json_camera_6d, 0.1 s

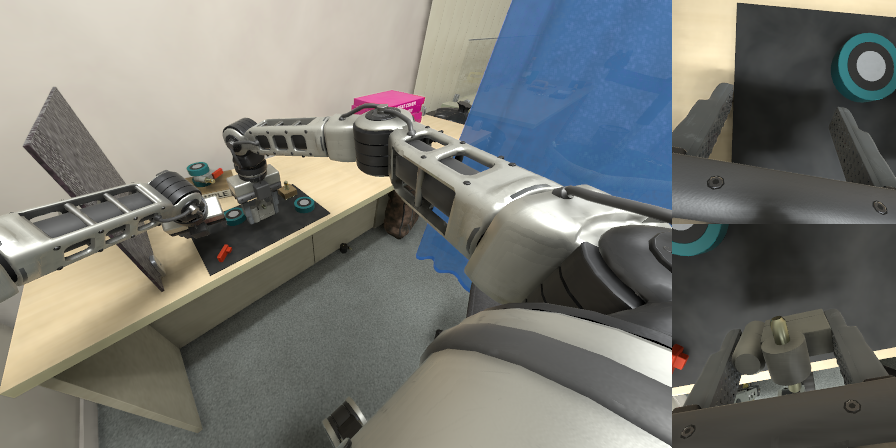R -197 -29 603, -4 71 70, 77 -43 48, 61. L -333 10 571, -29 28 92, 87 -33 37, 76. Base. Camera 439, 0 -75 -67
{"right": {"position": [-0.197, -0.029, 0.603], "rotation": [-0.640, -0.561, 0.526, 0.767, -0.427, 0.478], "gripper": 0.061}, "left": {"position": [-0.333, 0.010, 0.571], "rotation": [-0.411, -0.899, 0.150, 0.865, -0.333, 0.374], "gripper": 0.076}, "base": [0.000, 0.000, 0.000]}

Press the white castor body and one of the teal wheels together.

{"right": {"position": [-0.197, -0.029, 0.603], "rotation": [-0.639, -0.562, 0.526, 0.768, -0.427, 0.477], "gripper": 0.051}, "left": {"position": [-0.333, 0.010, 0.571], "rotation": [-0.409, -0.900, 0.150, 0.867, -0.332, 0.373], "gripper": 0.076}, "base": [0.000, 0.000, 0.000]}
